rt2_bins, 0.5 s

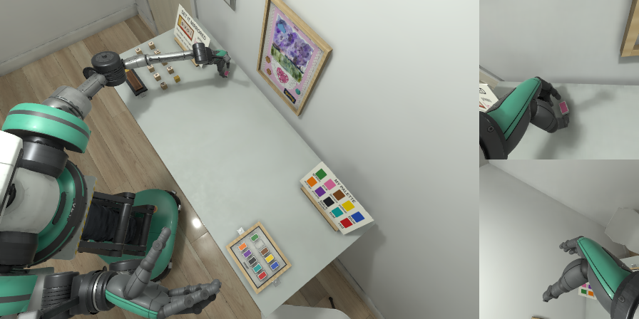R 516 -99 558, 67 72 17, 74 -65 -13, 96, tips 15 -12 123, 21 106 124, 4 106 125, -13 107 122, -28 104 102. L 483 714 39, 22 -7 -97, -27 -96 0, 25, tips 15 -19 124, 15 -75 126, 6 -44 74, -10 -40 66, -22 -39 59. Base. Camera 585 -81 1004, 0 35 -94, 100 8 3

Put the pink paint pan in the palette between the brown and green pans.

0 128 128 128 128 128 128 0 128 128 128 128 128 128 128 128 128 128 128 128 128 128 128 128 131 124 128 128 128 188 128 128 128 128 128 128 128 128 128 128 128 128 128 128 128 128 128 128
